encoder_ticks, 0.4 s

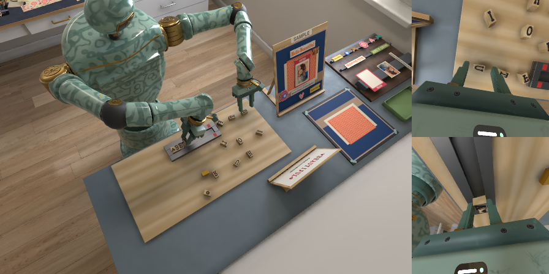R joints 118 -12 -109 69 -113 119 -47, 492 40 70, -5 -37 -93, 99 -12 0, 29. L joints 122 78 -111 119 -124 77 -166, 522 363 68, 38 -6 -92, -15 -99 0, 50. Torso joints 194. Base. Camera 870 -184 913, -35 31 -88, 62 79 3
3393,1909,807,2834,765,3404,1512,29,3433,2931,790,3401,642,2929,155,50,194,0,0,2048

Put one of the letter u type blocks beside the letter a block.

3370,1908,800,2833,758,3387,1528,19,3399,2924,780,3391,632,2888,160,50,194,0,0,2048
